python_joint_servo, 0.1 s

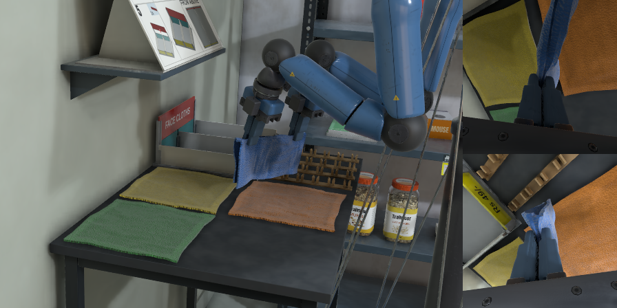R joints -57 3 115 -14 -112 -30, 326 72 971, 24 -4 -97, -96 15 -24, 7. L joints 11 -20 139 6 -102 73, 353 243 987, 31 -5 -95, -94 15 -31, 7. Torso joints 767. Base. Camera -468 1449 1395, 56 -77 -30, -80 -60 6
right.servo_j([-0.993, 0.053, 2.008, -0.238, -1.951, -0.523])
right.gripper.move(0.007)
left.servo_j([0.187, -0.344, 2.425, 0.108, -1.781, 1.268])
left.gripper.move(0.007)
torso.move(0.767)
base.move(0.000, 0.000, 0.000)

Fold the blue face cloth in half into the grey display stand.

right.servo_j([-0.971, 0.039, 2.045, -0.224, -1.962, -0.523])
right.gripper.move(0.006)
left.servo_j([0.142, -0.334, 2.411, 0.090, -1.776, 1.287])
left.gripper.move(0.005)
